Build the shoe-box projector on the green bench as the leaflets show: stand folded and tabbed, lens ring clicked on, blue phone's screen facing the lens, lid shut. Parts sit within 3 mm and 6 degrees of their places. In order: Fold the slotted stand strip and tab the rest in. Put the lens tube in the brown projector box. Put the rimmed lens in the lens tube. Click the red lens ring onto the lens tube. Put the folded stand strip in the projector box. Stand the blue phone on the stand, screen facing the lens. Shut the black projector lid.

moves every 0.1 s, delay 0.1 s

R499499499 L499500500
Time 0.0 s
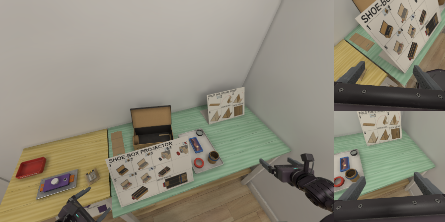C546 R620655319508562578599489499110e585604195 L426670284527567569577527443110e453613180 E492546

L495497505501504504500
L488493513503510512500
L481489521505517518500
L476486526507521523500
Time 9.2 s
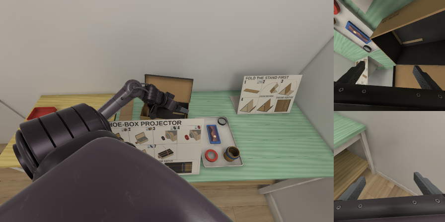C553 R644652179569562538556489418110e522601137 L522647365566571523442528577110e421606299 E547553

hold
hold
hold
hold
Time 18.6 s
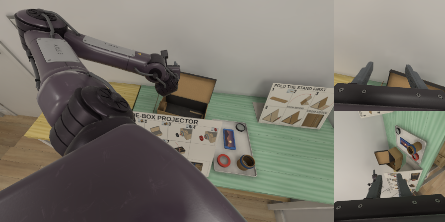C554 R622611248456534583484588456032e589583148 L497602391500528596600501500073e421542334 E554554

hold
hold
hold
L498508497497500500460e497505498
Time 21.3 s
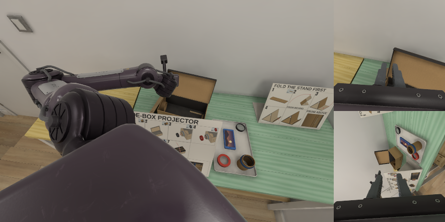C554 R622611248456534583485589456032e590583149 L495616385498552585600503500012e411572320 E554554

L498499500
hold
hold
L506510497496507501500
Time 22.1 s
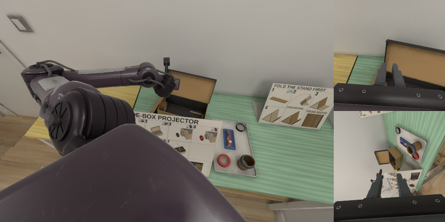C554 R622611248456534583485589456032e590583149 L500623384508561579599507484012e412568323 E554554

L502527486486509507500e517476523
L498526484485507508500e521475524
L495526483485506509500e525473524
L491525482486504510500e526474523
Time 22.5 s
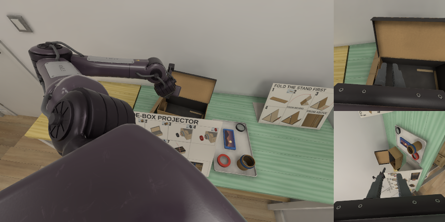C554 R622611248456534583485589456032e590583149 L502635378511577563594512468012e419558333 E554554

L489523481486502511500e528477520
L487520481486501511500e528483518
Re500501502 L485520480486500512500e529490516
L483518482487498513500e529495515
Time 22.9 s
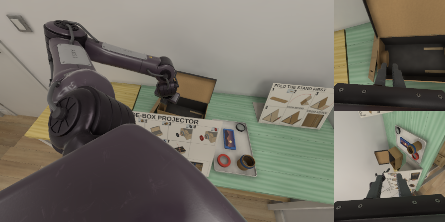C554 R622611248456534583485589456032e590583149 L497646370500589545590520461012e430549341 E554554

L481517482488497514500e530499515
L481515483490497515500e532501512
L481514484492496515500
L480513487494496516500
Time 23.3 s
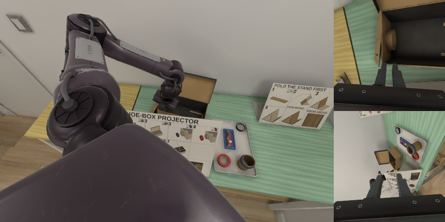C554 R622611247456534583485588456032e590583149 L489654362479594528586531460012e442549346 E554554

L480513491496496517500
L482515498500497516500
L485516504503498513500
L490510504503499508500
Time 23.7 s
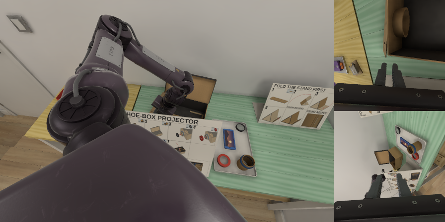C554 R622611248456534583485589456032e589583149 L481661359455587521578550462012e459551350 E554554

hold
hold
hold
hold
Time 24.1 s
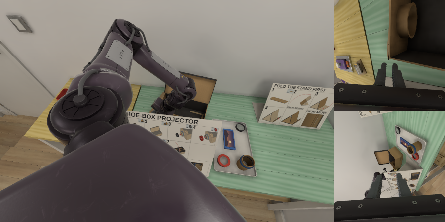C554 R622611247456534583485589456032e589583149 L479663360448583523575556465012e464554350 E554554

hold
L501500500
L501500500
hold
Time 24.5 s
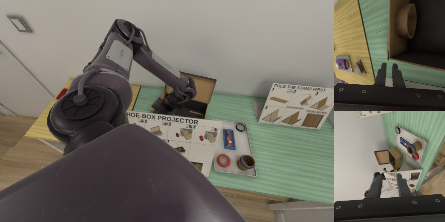C554 R622611247456534583485589456032e589583149 L479663360448583523575556464012e464554350 E554554

hold
L494505503502502501500
L489511506504503501500
L487514507505503501500
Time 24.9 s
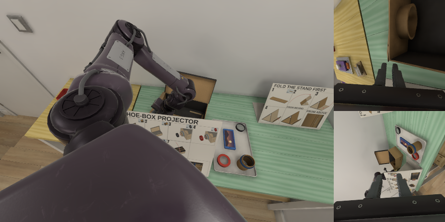C554 R622611247456534583485589456032e589583149 L478665361448582525573558464012e465554350 E554554

L488514507506503501500
L489514507507504500500
L491514508508506499500
L492512508507506498500e495511498
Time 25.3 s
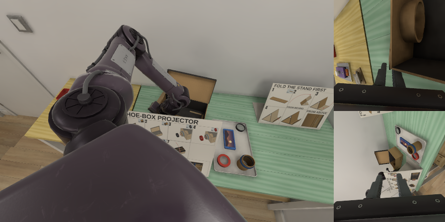C554 R622611247456534583485589456032e589583149 L473672364449578536571562466012e466558350 E554554

L494510509507506497500e488511498
L496508510507506497500e487510498
L499505509506506497500e489507498
L499502505504503498500e495503499
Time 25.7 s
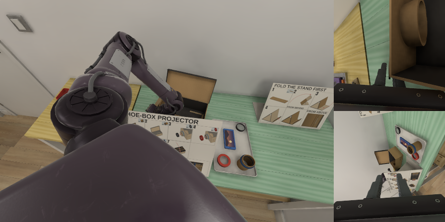C554 R622611247456534583485589456032e589583149 L471676369456576548570563466012e462562349 E554554

Le499501500
hold
L500500500500500500487
hold
